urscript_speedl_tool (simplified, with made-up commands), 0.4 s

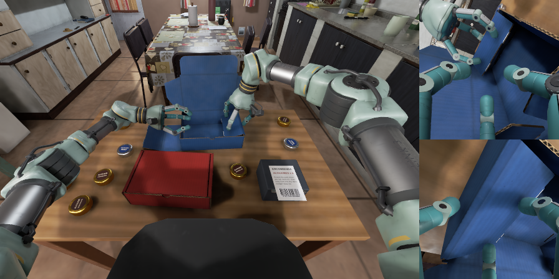R 98 445 547, -20 98 4, -98 -20 -6, 73, tips 0 -45 147, 38 23 147, -38 22 147. L -86 418 522, 98 19 7, -4 51 -86, 42, tips 0 27 146, 27 -16 147, -22 -16 146. Base. Head 0 45. Camera 518, 0 71 70, 100 0 0

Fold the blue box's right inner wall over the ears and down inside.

right: speedl(in_tool([-0.003, -0.006, 0.048, 0.26, -0.01, 0.00]), a=5)
right: rq_move(255)
right: set_thumb([0.000, 0.068, -0.021])
right: set_index([-0.080, -0.046, -0.035])
right: set_middle([0.078, -0.045, -0.033])
left: speedl(in_tool([0.001, 0.000, 0.001, 0.00, 0.00, 0.00]), a=5)
left: rq_move(171)
left: set_thumb([0.000, 0.000, 0.000])
left: set_index([0.000, 0.000, 0.000])
left: set_middle([0.000, 0.000, 0.000])
set_base([0.000, 0.000, -0.002])
set_head([0.00, 0.00])
